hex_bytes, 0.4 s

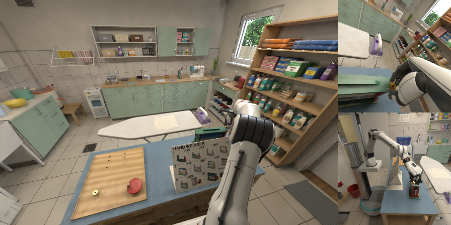R 483 594 734, 0 100 -1, 39 1 92, 22, tips 21 44 176, 33 88 178, 9 87 178, -14 61 80, -31 60 72. Base. Camera 816, 0 53 85, 100 0 0

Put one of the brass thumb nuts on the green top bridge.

8127FE822800800800F32800800800800800800800800800800800800800800800800800800
